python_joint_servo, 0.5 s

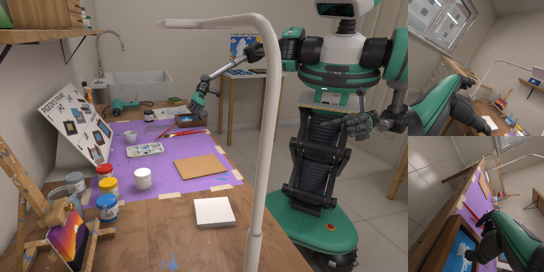R joints 105 135 -121 99 137 -37 -119, 250 -618 797, 38 -34 -86, 77 63 9, 40, tips 15 9 125, 15 85 126, 7 43 75, -10 40 66, -22 39 59. L joints -11 10 -21 130 -36 -15 105, 475 43 962, 65 -75 -12, -74 -58 -35, 96, tips 15 12 123, 21 -106 124, 4 -106 125, -13 -107 122, -28 -104 102. Torso joints 225. Base. Camera 1264 32 1223, -79 -46 -41, -50 87 1
right.servo_j([1.832, 2.349, -2.106, 1.732, 2.399, -0.638, -2.080])
right.gripper.move(0.040)
right.move_thumb(0.015, 0.009, 0.125)
right.move_index(0.015, 0.085, 0.126)
right.move_middle(0.007, 0.043, 0.075)
right.move_ring(-0.010, 0.040, 0.066)
right.move_little(-0.022, 0.039, 0.059)
left.servo_j([-0.194, 0.181, -0.366, 2.277, -0.623, -0.259, 1.835])
left.gripper.move(0.096)
left.move_thumb(0.015, 0.012, 0.123)
left.move_index(0.021, -0.106, 0.124)
left.move_middle(0.004, -0.106, 0.125)
left.move_ring(-0.013, -0.107, 0.122)
left.move_little(-0.028, -0.104, 0.102)
torso.move(0.225)
base.move(0.000, 0.000, 0.000)

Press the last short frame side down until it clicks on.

right.servo_j([1.757, 2.349, -2.021, 1.768, 2.412, -0.640, -2.034])
right.gripper.move(0.042)
right.move_thumb(0.015, 0.008, 0.125)
right.move_index(0.015, 0.086, 0.125)
right.move_middle(0.007, 0.043, 0.074)
right.move_ring(-0.010, 0.040, 0.065)
right.move_little(-0.021, 0.039, 0.059)
left.servo_j([-0.195, 0.180, -0.364, 2.275, -0.624, -0.255, 1.836])
